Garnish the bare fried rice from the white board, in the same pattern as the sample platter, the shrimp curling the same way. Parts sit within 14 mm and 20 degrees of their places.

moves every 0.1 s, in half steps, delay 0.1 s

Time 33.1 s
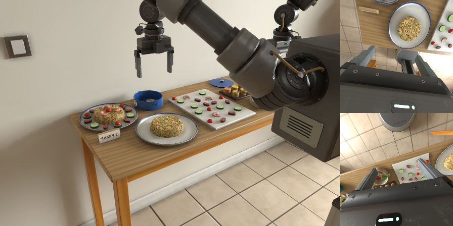C527 R609585500500600500411500454110e664481507 L490579477500600500589500546110e493500415

hold
R500496500 L500496500
R500486500e500486500 L500486500e500486500
R500472500e500472500 L500472500e500472500
R502460500e500460500 L502458500e500460500
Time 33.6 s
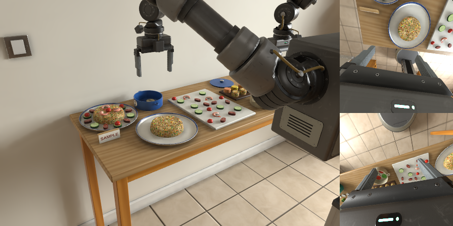C527 R609583500500600500411500454110e665480507 L490577477500600500589500546110e493499415

R502450498e504454498 L502450500e502454500
R502446500e506452496 L500446500e504452500
R500452500e502456498 L500452500e502456500
R500458500e500458500 L500456500e500458500
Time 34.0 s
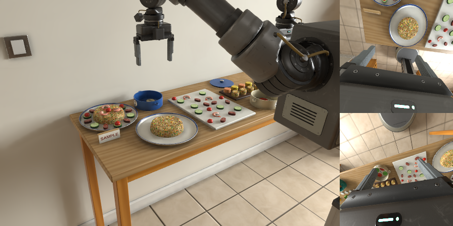C527 R610573500500600500411500454110e665471507 L490567477500600500589500546110e493490415

R500458500e498458500 L500458500e500458500
R500458500e500458500 L500458500e500456500
R500460500e498458502 L502460500e498458500
R500458500e498458502 L502458500e498458500
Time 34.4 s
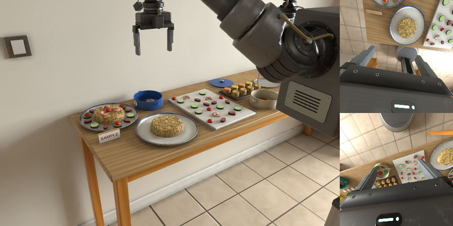C527 R609564500500600500411500454110e666462507 L490558477500600500589500546110e494481415

R500456500e500456500 L500456500e500456500
R500456500e500456500 L500456500e500456500
R500456500e500456500 L500456500e500456500
R500456500e500456500 L500456498e500456500
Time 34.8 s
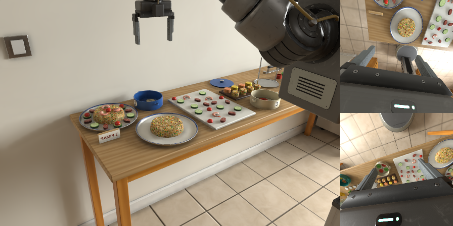C527 R609555500500600500411500454110e665453507 L490549477500600500589500546110e493472415

R500462500e498460502 L500462498e498460500
R500474500e492466506 L502474500e496466500
hold
R500498500
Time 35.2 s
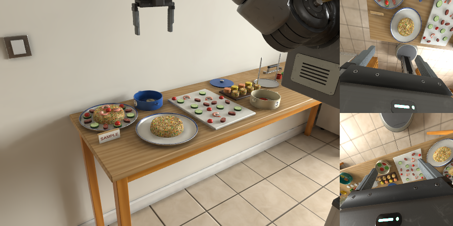C527 R609548500500600500411500454110e665445507 L491542476500600500589500546110e493464415

L498500500
hold
hold
hold
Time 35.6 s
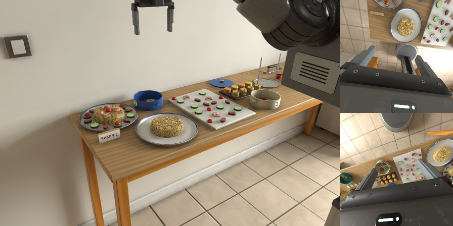C527 R609548500500600500411500454110e664444508 L490543477500600500589500546110e493463415

B500500502
B500500508
B500500517
B501500527
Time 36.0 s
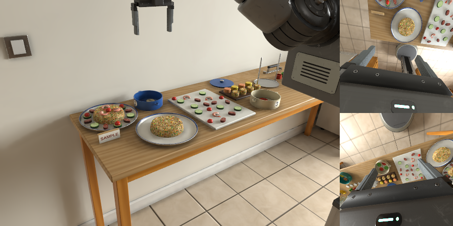C527 R608548500500600500412500452110e664444508 L490542475500600500588500548110e493463414

L498500496 B501500537
B501500546
L498500496 B501500553
B501500560
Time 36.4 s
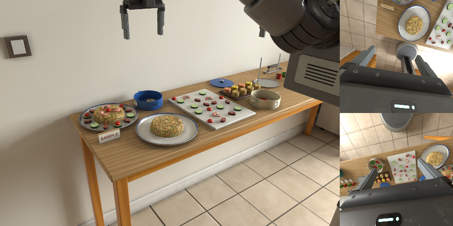C527 R597548496500600500418500443110e653444511 L482543458500600500582500558110e493463400

R500498498 L500500496 B501500567
B501500573
B501500576
R498500498 B501500580
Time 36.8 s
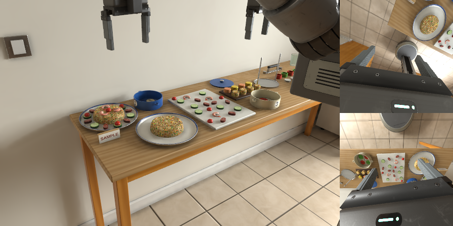C527 R579548488500600500432500427110e632444513 L474543426500600500568500573110e496463373

B501500581
B502500582
B502500581
L502498500 B501500581
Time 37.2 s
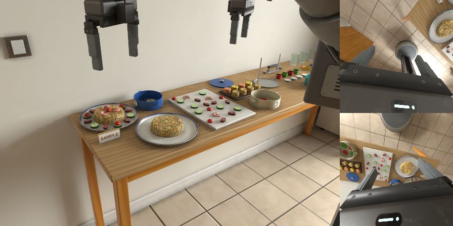C527 R560548473500600500451500413110e605444510 L474543388500600500549500587110e508464341

B501500577
B501500573
B501500568
R502500502 B501500563
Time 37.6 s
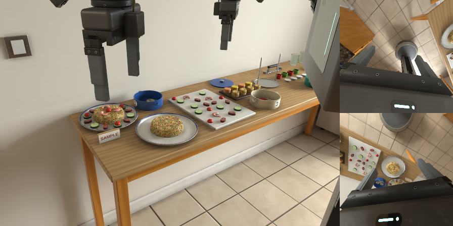C527 R546548455500600500472500404110e581444502 L482543352500600500528500596110e526463315

L500498504 B502500556
B501500549
B501500541
L500500502 B500500531
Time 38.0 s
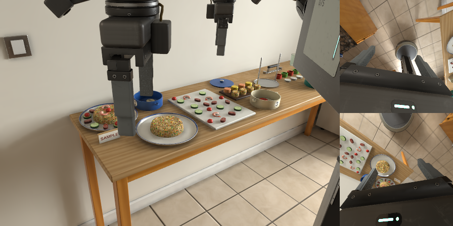C527 R539548441500600500488500401110e565444492 L492543330500600500512500599110e543463298

R502498504 B500500521
L500498504 B500500512
L498498506
hold
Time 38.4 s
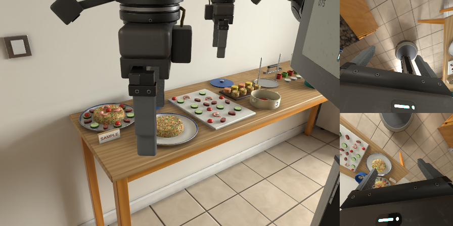C527 R538548436500600500494500400110e559444488 L496542322500600500506500600110e550463292

hold
hold
L502500498
hold
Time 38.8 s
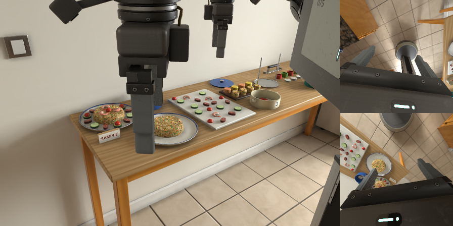C527 R537548436500600500494500400110e559444488 L496542323500600500506500600110e550463293

hold
hold
R500508510500506500460
R501516520500514500460
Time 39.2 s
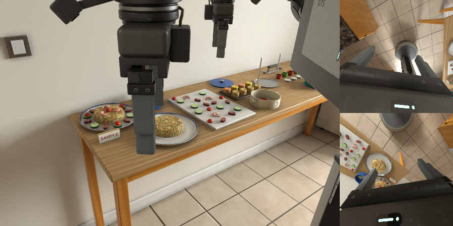C527 R538548436500600500493500400110e559444488 L496542322500600500506500600110e550463293

R501528534500524500460
R500538548500530500460
R501552566500534500460
R501562578500534500467
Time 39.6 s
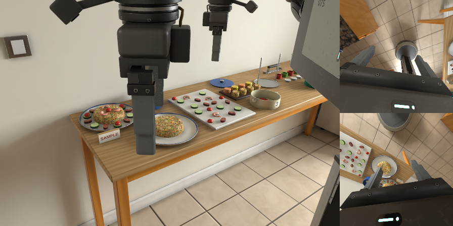C527 R538555444500600500476500403072e557447492 L496542322500600500506500600110e550463293

R503568584500534500500e467564579
R503570584500534500500e464584594
R501570584500534500500e472592597
R501570584500534500500e484594595
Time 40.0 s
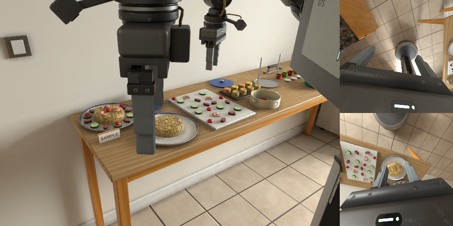C527 R538569461500600500452500412046e551460508 L496542322500600500506500600110e550463293

R503568582500534500500e496596592
R503568582502534500500e506594588
R503568580502534502500e515594583
R501570580502534502500e525590579
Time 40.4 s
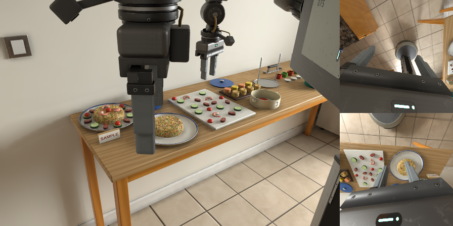C527 R539583479501600500433500426046e550480528 L496542323500600500506500600110e550463293

R501572580500534500500e537592579
R501572582500534500500e547584574
R503570582500534500500
R503570578502532502500e550568552
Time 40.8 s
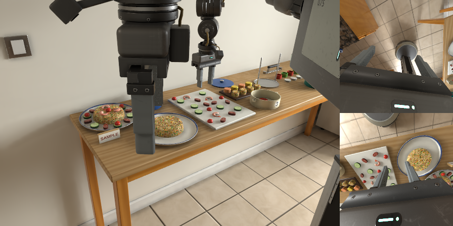C527 R539598496501600499416500445046e557499544 L496542323500600500506500600110e550463293

R503572576502532502500e552568546
R501572576500534500500e556562544
R501574578500534500500e556562538
R501574578500534500500e549554528 Le500500500
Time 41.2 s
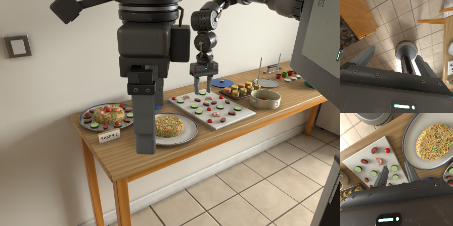C527 R540613512500600499406500467046e568513554 L496542322500600500506500600110e550463293

R503578574500534500500
R501574568502534502500
R502566554502534502500
R500554540500532502500
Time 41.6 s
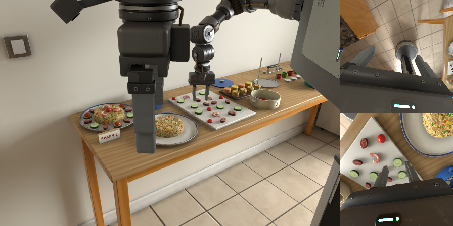C527 R540629527501600500400501491046e576523559 L496542323500600500506500600110e550463293

R499540524500526500500
R500526512500520500500
R500512502
hold
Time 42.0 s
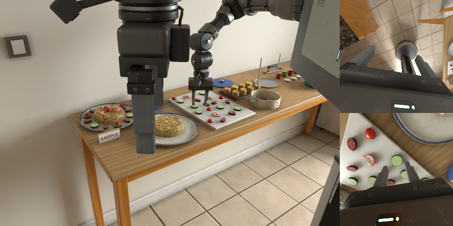C527 R540637531501600500400501508046e577527559 L496542323500600500506500600110e550463293

hold
hold
hold
R498518498
R498534496
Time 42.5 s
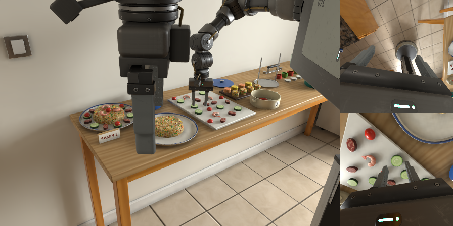C527 R540637531500600500400500508046e578528559 L496542323500600500506500600110e550463293

R498542496
R498536498500500502497
R500524498500500502496
R500510500
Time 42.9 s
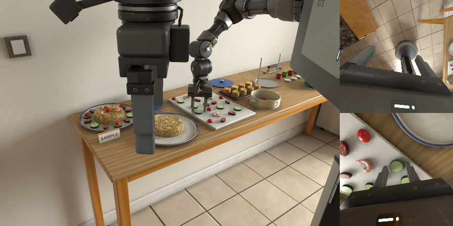C527 R540645531500600500400500508046e575532557 L496543323500600500506500600110e550463293

hold
R500500500500500500497
hold
R500500500500500500497
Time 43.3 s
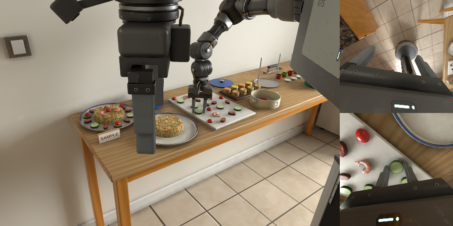C527 R540646530500600500400500508039e575533557 L496542323500600500506500600110e550463293

hold
hold
R502500500500500500497
hold
hold
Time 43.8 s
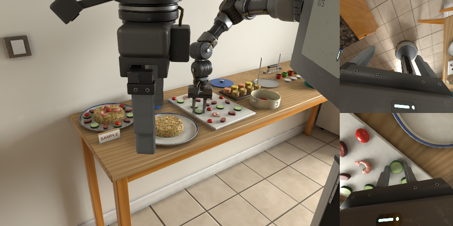C527 R540646530500600500400500508036e575533557 L496542323500600500506500600110e550463293

hold
R500490500
R498476498502502500500
R490462488500504500500
R479454475500506498500
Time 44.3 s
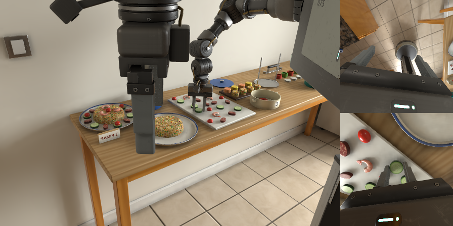C527 R539643530500600500400500509036e575531557 L496542323500600500506500600110e550463293

R460458454500510498500e457480480
R443466434500512500500e435484465
R435476425500514500500
R431482421500514500500
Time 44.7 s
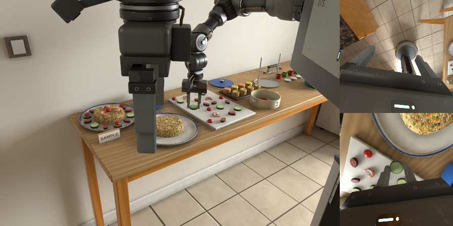C527 R531635520500600500401500516036e568528554 L496542323500600500506500600110e550463293

R431486421500514500500
R433490421500514500500
R433494423500516500500
R431498421500514500500
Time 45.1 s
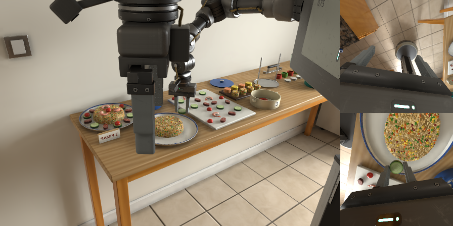C527 R516632503500600500404500527036e552528542 L496542323500600500506500600110e550463293

R431500421500514500500
R431500421500514500500
R435504423500514500500
R437506424500514502500
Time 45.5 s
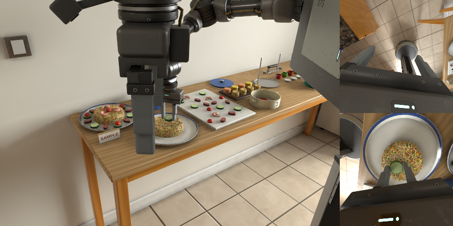C527 R501632487501600500407501537036e539530526 L496543323500600500506500600110e550463293

R445508436500514502500
R456510450500514502500
R471512467500512500500
R483510481500508500500
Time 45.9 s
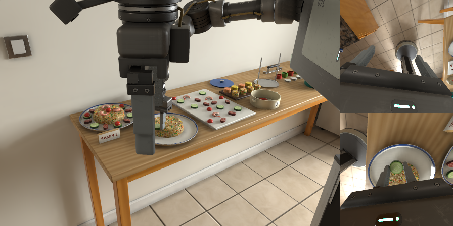C527 R491634475500600500411500546036e531534511 L496543322500600500506500600110e550463293

R494506492
R498502500500502502500
hold
hold
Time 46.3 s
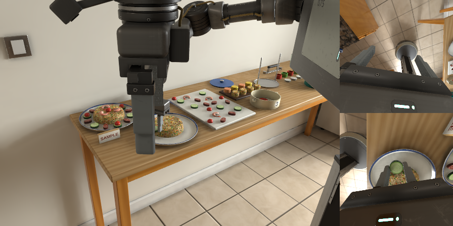C527 R489635473500600500413500549036e529535507 L496542323500600500506500600110e550463293

hold
R502524498
R502548496
R502556496
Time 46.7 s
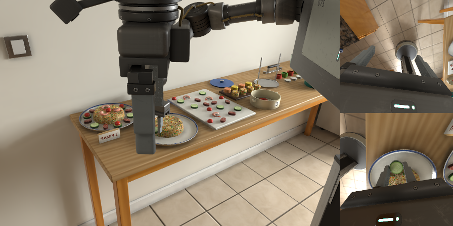C527 R490639473500600500413500549036e529536507 L496542322500600500506500600110e550463293

R500544498500500500500
R500528500
R502512500500500500507
hold
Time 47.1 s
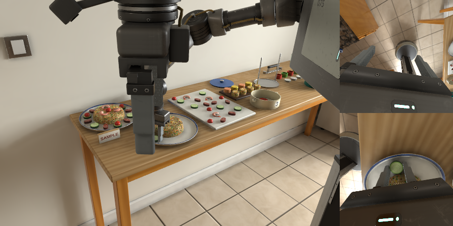C527 R490647473500600500413500549036e530543503 L496543323500600500506500600110e550463293

hold
hold
hold
hold
R498486502
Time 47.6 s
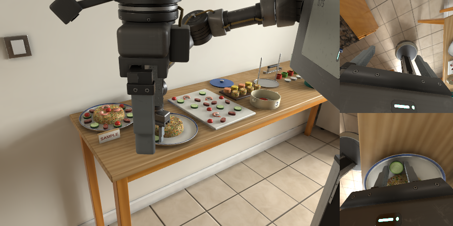C527 R490647473500600500413500549043e530543503 L496543323500600500506500600110e550463293

R498470502500502500500
R504450506500508500500
R517438515500514500503
R537432537500522500500e521452569
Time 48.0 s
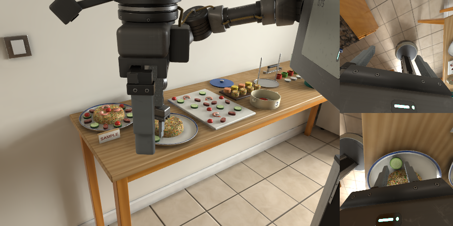C527 R490640473500600500414500552043e530539506 L496543322500600500506500600110e550463293

R562440556500528500500e533456587
R579454569500532500500
R585468577500534500500
R587482579500532498500
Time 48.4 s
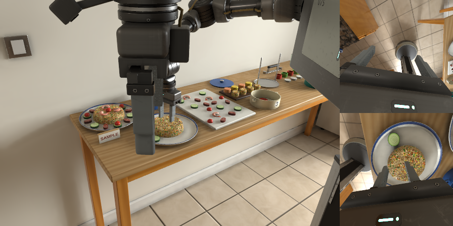C527 R503628485499600500427499568046e537531523 L496543322500600500506500600110e550463293

R587490579500532498500
R587496579500532498500
R587500581500534498500
R587504581500534500500
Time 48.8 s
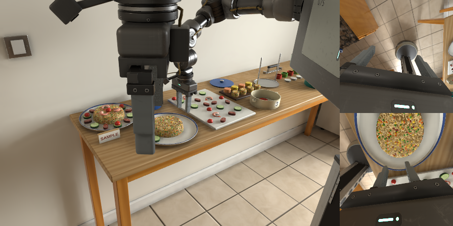C527 R521626501500600500445500583046e552529542 L496543322500600500506500600110e550463293

R589508579500532500500
R589512579500532500500
R587514579500532498500
R587516579500534498500
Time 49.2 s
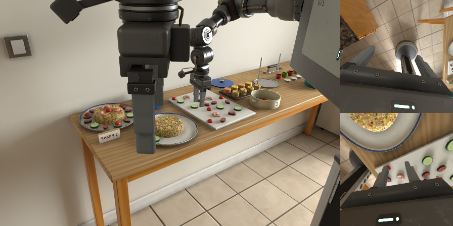C527 R540628518500600500466500594046e572529556 L496542323500600500506500600110e550463293

R585518579500534500500
R585520577500532500500
R581522573500532500500
R568522561500532500500
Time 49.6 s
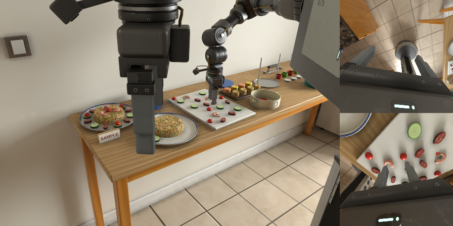C527 R557632534500600500489500599046e594528565 L496542323500600500506500600110e550463293

R554520550500532500500
R535518533500526500500
R521516519500518500500
R508508508500510500500
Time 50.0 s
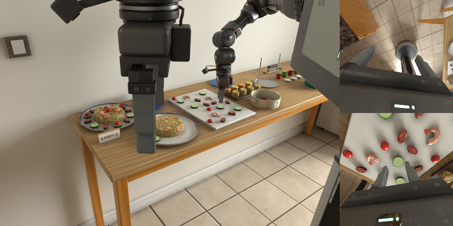C527 R567636543500600500510500600046e607527567 L496542323500600500506500600110e550463293

R504502502
hold
R500500500
hold
R498510500
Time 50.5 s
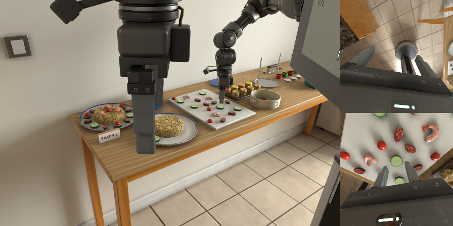C527 R568637543500600500513500599046e608527567 L496542323500600500506500600110e550463293

R496528500
R498540502
R500540502
R500530500502500502497
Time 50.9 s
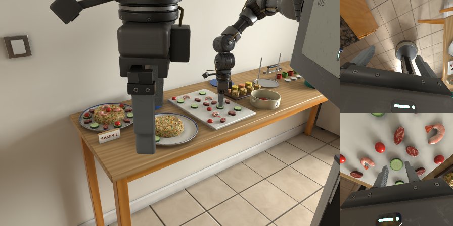C527 R568643544500600500512500599046e605529567 L496542323500600500506500600110e550463293

R500516500
R500506500500500500500
R500502500500500500497
R500500498500500500500
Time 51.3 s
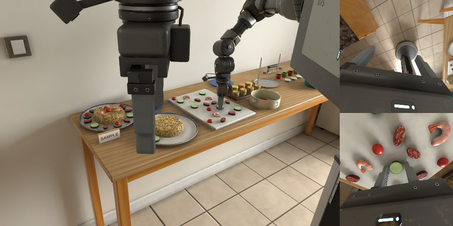C527 R568646544500600500512500599040e603531566 L496542323500600500506500600110e550463293

R500500500500500500497
hold
R500500500500500500497
hold
hold
